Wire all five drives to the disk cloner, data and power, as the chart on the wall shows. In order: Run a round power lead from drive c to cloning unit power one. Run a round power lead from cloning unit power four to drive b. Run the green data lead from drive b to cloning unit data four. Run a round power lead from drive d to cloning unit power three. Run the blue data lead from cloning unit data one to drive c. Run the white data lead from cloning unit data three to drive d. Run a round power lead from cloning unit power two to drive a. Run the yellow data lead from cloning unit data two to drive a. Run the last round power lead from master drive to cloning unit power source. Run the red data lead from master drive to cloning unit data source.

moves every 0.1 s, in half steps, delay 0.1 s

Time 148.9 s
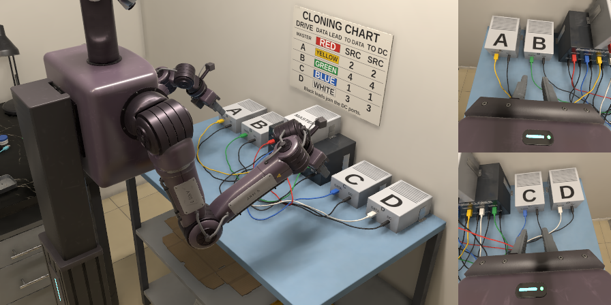C531 R564706565550578538560500420031e479703501 L488706664551577538560500420030e408703595

hold
hold
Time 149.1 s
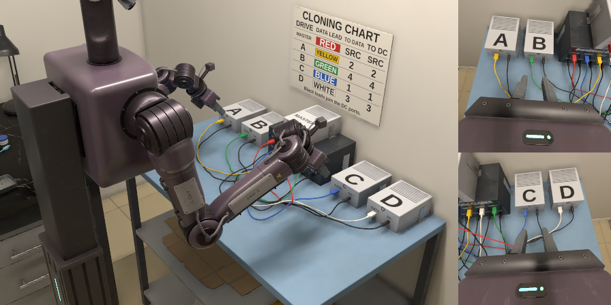C531 R564706565550578538560500420031e479703501 L488706664551577538560500420030e408703595

done
